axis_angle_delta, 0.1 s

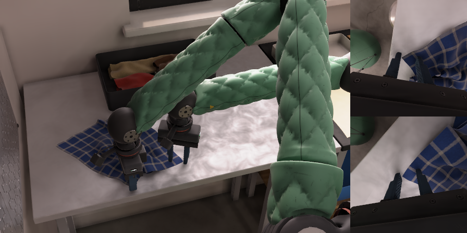R 522 432 14, 0 2 -100, 28 96 2, 32. L 449 568 14, 3 0 -100, 97 23 3, 33. Camera -356 519 943, 75 -7 -66, -9 -100 0

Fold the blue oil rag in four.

right position: 0.0 0.0 -0.1
left position: 0.0 0.0 -0.1
